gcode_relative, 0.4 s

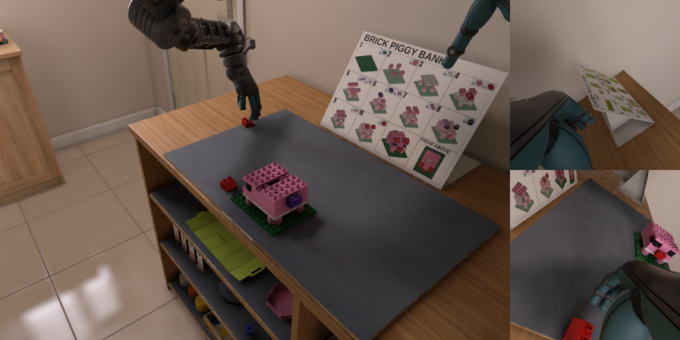R -212 50 60, -9 2 -100, 98 -15 -9, 58, tips 15 10 125, 23 83 125, 6 84 125, -10 40 66. L 459 -29 406, 0 0 -100, -100 0 0, 96, tips 15 12 123, 21 -106 124, 4 -106 125, -13 -107 122. Base. Camera 680 -590 614, -66 49 -58, 60 80 -1

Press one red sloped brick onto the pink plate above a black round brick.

T1 G91 G1 X-0.1 Y1.3 Z-10.4 A-0.2 B0.1 C-0.3 S49.0
T1 M100 (thumb) -0.1 5.7 0.1
T1 M100 (index) 0.0 -5.2 0.0
T1 M100 (middle) 0.0 -5.2 0.0
